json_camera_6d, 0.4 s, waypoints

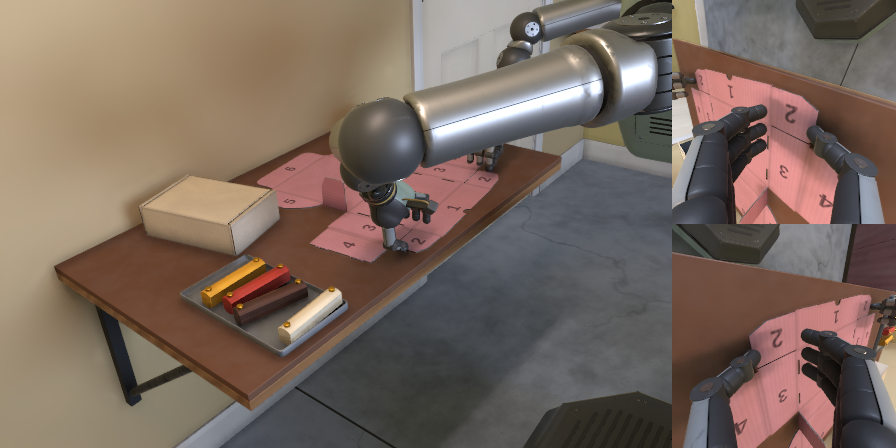R 338 -143 1524, -29 96 -2, -51 -17 -85, 47, tips 0 -37 146, 23 28 146, 0 28 146, -23 28 146. L 142 8 1294, 42 42 80, -41 88 -25, 46, tips 0 36 146, 23 -28 147, 0 -28 147, -23 -28 147. Base. Camera 695, -8 -87 -49
{"right": {"position": [0.338, -0.143, 1.524], "rotation": [0.813, 0.232, -0.534, -0.507, -0.170, -0.845], "gripper": 0.047, "thumb": [0.000, -0.037, 0.146], "index": [0.023, 0.028, 0.146], "middle": [0.000, 0.028, 0.146], "ring": [-0.023, 0.028, 0.146]}, "left": {"position": [0.142, 0.008, 1.294], "rotation": [0.814, 0.222, -0.537, -0.406, 0.878, -0.253], "gripper": 0.046, "thumb": [0.000, 0.036, 0.146], "index": [0.023, -0.028, 0.147], "middle": [0.000, -0.028, 0.147], "ring": [-0.023, -0.028, 0.147]}, "base": [0.000, 0.000, 0.000]}

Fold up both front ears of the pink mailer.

{"right": {"position": [0.327, -0.163, 1.495], "rotation": [0.814, 0.231, -0.533, -0.501, -0.184, -0.845], "gripper": 0.036, "thumb": [0.000, -0.031, 0.146], "index": [0.023, 0.028, 0.146], "middle": [0.000, 0.028, 0.146], "ring": [-0.023, 0.028, 0.146]}, "left": {"position": [0.150, -0.027, 1.289], "rotation": [0.812, 0.220, -0.540, -0.399, 0.885, -0.239], "gripper": 0.040, "thumb": [0.000, 0.034, 0.146], "index": [0.023, -0.027, 0.147], "middle": [0.000, -0.027, 0.147], "ring": [-0.023, -0.027, 0.147]}, "base": [0.000, 0.000, 0.000]}
